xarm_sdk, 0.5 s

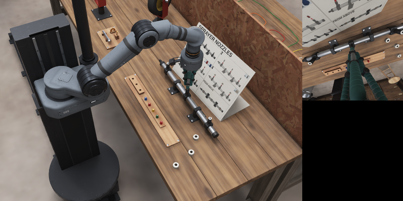R 216 556 141, 0 -1 -100, 92 39 -1, 13. Base. Camera 1163 -137 1426, -56 29 -77, 46 89 0
arm.set_servo_cartesian([215.9, 556.4, 141.5, -179.7, 0.5, 113.3])
arm.set_gripper_position(89)
base.move(0.0, 0.0, 0.0)

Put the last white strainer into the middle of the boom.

arm.set_servo_cartesian([216.1, 556.9, 133.7, -179.7, 0.4, 113.3])
arm.set_gripper_position(64)
